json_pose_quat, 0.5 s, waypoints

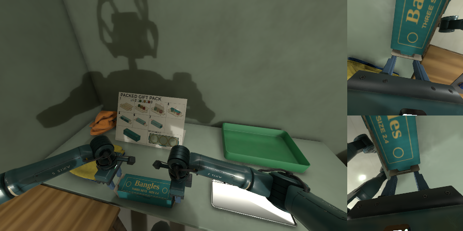R 366 -49 57, -2 -2 -100, 97 -25 -1, 45. L 434 211 57, 0 3 -100, -97 25 0, 44. Base. Head -5 34. Camera 117 -7 597, 82 -7 -57, -8 -100 0
{"right": {"position": [0.366, -0.049, 0.057], "rotation": [0.004, 0.791, 0.611, -0.014], "gripper": 0.045}, "left": {"position": [0.434, 0.211, 0.057], "rotation": [0.010, -0.614, 0.789, 0.009], "gripper": 0.044}, "base": [0.000, 0.000, 0.000], "head": [-0.081, 0.602]}

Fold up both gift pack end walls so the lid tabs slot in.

{"right": {"position": [0.368, -0.043, 0.057], "rotation": [0.005, 0.789, 0.615, -0.013], "gripper": 0.044}, "left": {"position": [0.432, 0.206, 0.058]}}
